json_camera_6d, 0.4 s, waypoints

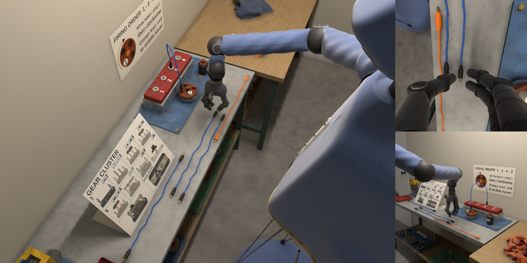R 89 -127 1703, 1 60 80, -91 -33 26, 21, tips 0 -22 177, 15 21 178, -15 21 178. Base. Camera 2148, -1 -60 -80
{"arm": {"position": [0.089, -0.127, 1.703], "rotation": [-0.419, 0.733, -0.536, -0.908, -0.329, 0.260], "gripper": 0.021, "thumb": [0.000, -0.022, 0.177], "index": [0.015, 0.021, 0.178], "middle": [-0.015, 0.021, 0.178]}, "base": [0.000, 0.000, 0.000]}

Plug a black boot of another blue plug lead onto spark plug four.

{"arm": {"position": [0.088, -0.092, 1.747], "rotation": [-0.411, 0.735, -0.539, -0.911, -0.322, 0.256], "gripper": 0.021, "thumb": [0.000, -0.023, 0.177], "index": [0.015, 0.022, 0.179], "middle": [-0.015, 0.021, 0.178]}, "base": [0.000, 0.000, 0.000]}
